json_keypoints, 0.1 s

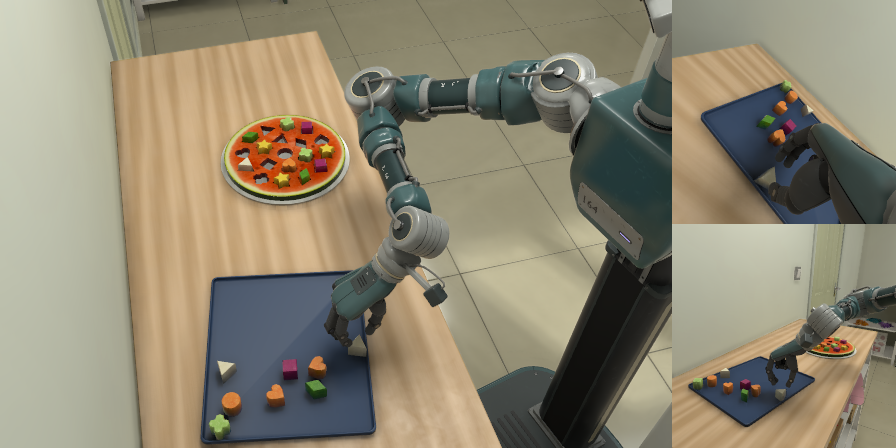R 465 -109 64, 0 1 -100, 99 -11 0, 27, tips 15 26 124, 24 68 125, 7 68 125, -10 40 66, -21 39 60. Base. Camera 803 465 1067, -31 -60 -74, -89 46 0
{"arm": {"points": [465.2, -110.0, 183.8, 441.8, -106.8, 63.8, 488.5, -111.8, 63.8], "thumb": [15.3, 25.7, 124.5], "index": [23.9, 67.8, 125.3], "middle": [6.6, 67.7, 125.2], "ring": [-10.0, 39.8, 66.1], "little": [-21.0, 38.7, 59.6]}, "base": [0.0, 0.0, 0.000]}

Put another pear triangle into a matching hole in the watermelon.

{"arm": {"points": [465.1, -108.8, 181.3, 441.9, -105.2, 61.3, 488.6, -110.2, 61.4], "thumb": [14.7, 26.3, 124.7], "index": [23.9, 67.8, 125.2], "middle": [6.5, 67.9, 125.3], "ring": [-10.2, 40.0, 65.5], "little": [-20.5, 38.7, 59.5]}, "base": [-0.1, 0.0, 0.000]}
